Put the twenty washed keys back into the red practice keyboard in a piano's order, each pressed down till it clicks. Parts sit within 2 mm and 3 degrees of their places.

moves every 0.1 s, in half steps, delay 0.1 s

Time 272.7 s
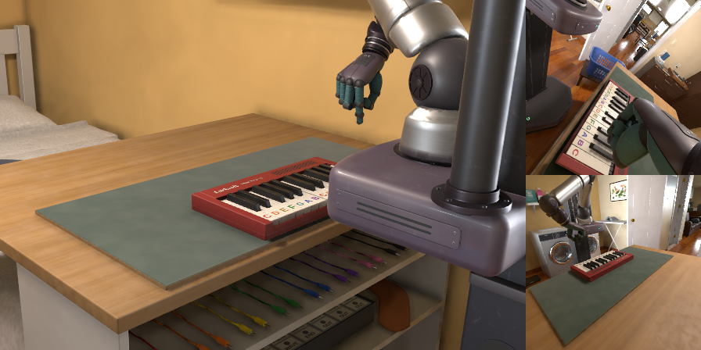C518 R554577582500600499431499428000t523546582i517551625m506544575r490540566l478538561e537485536

R501506502500518500500
R501514509500536500500
R499528514502560499500
R499542522502582499500e515500505
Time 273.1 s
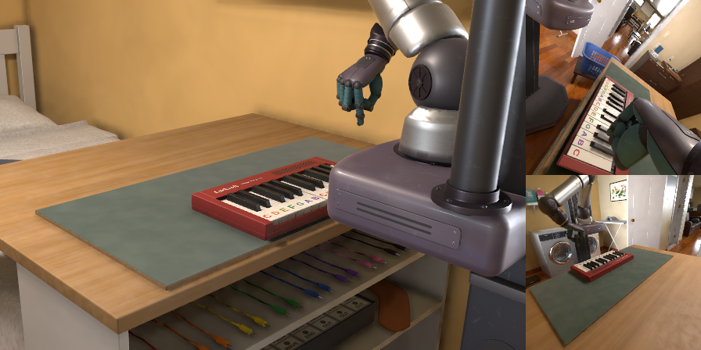C518 R554579583500600499422499437000t521545580i517548625m506544575r490540566l478539560e538485536

R498556524503598501500
R498566527501606502500
R496572528501612502500
R497572530502614499500
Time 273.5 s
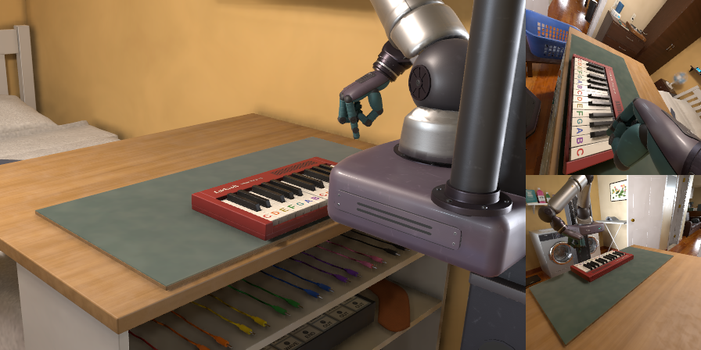C518 R553588588500600499401500488000t521545580i517548625m506544575r490540566l478539560e540485537

R498568527502610499500
R498558524502604499500
R500544519502588499500
R499530514502566499500
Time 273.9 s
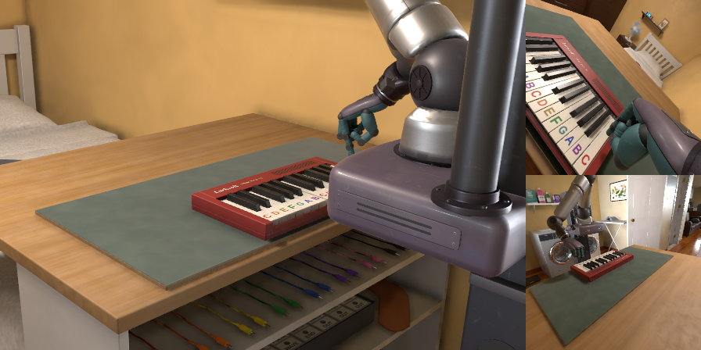C518 R552600593500600499413500549000t521545580i517548625m506544575r490540566l478539560e537486537

R500518507502542499500
R500508504502522499500
hold
R500500500
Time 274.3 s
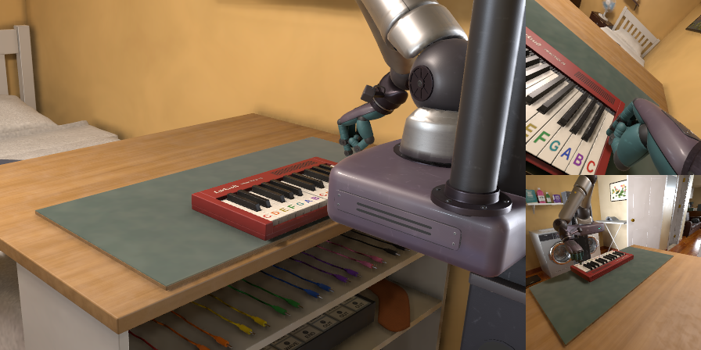C518 R552603595500600500427500568000t521545580i517548625m506544575r490540566l478539560e535486536

hold
hold
R501510497500502500500
R501518497
R501526497
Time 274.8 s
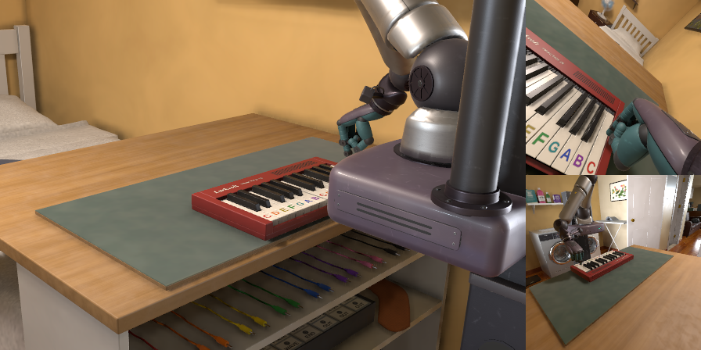C518 R552604595500600500428500569000t521545580i517548625m506544575r490540566l478539560e534487536

R502526499
R500526500
R498524501
R497524502
